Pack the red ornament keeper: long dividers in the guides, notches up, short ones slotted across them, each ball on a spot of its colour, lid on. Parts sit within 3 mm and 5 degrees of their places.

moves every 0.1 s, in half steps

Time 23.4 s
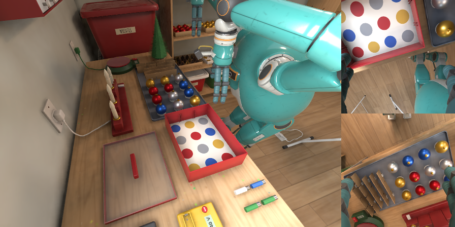C543 R529557453500600500494500400126t500425646i512574647m488574647e548521522 L538581368501600500506500600126t500575645i512426647m488426647e589537316

hold
B500501501
B500505505
B499511510
B499516515
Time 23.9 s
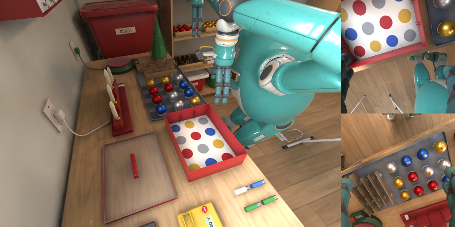C543 R529557451500600500495500400126t500425646i512574647m488574647e546521519 L538581366501600500505500600126t500575645i512426647m488426647e591537313

B499521520
B498525524
B498529527
B497532530
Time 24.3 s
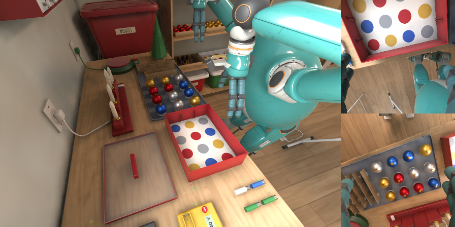C543 R528557433500600500503500400126t500425646i512574647m488574647e541521503 L544581349501600500498500600126t500575645i512426647m488426647e600537301

B497534533
B497536535
B497537536
B497537535
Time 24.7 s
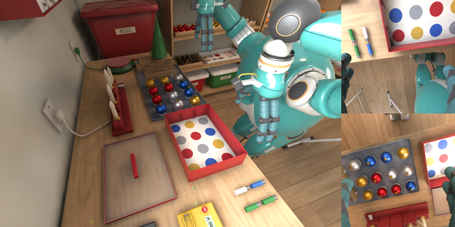C543 R530557408500600500513500401126t500425646i512574647m488574647e536521479 L555581326501600500488500599126t500575645i512426647m488426647e615537284

B497536534
B497534533
B498532531
B498529528
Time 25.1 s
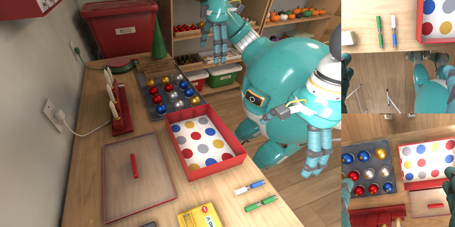C543 R535557384500600501523500403126t500425646i512574647m488574647e533521456 L567581305501600500478500598126t500575645i512426647m488426647e631537269

B498526524
B498522521
B499517516
B500512511
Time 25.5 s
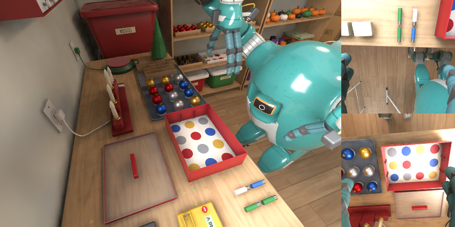C543 R539557370500600501528501404126t500425646i512574647m488574647e533521441 L576581293500600500472500596126t500575645i512426647m488426647e642537261

B500506506
hold
hold
hold
